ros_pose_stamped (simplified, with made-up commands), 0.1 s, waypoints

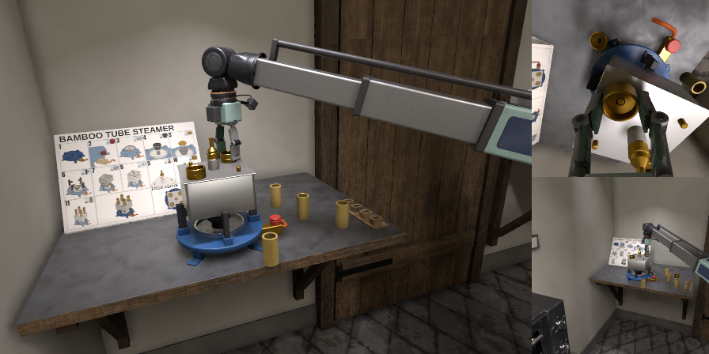R 717 -554 219, 0 0 -100, -46 89 0, 42. Base. Camera 891 293 430, -29 -90 -31, -95 32 -5
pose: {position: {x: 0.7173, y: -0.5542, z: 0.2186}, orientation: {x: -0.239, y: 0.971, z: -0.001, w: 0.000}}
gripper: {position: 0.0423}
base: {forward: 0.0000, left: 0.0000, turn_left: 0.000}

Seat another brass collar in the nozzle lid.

pose: {position: {x: 0.7173, y: -0.5542, z: 0.2188}, orientation: {x: -0.238, y: 0.971, z: -0.002, w: 0.000}}
gripper: {position: 0.0605}
base: {forward: -0.0002, left: 0.0000, turn_left: 0.000}
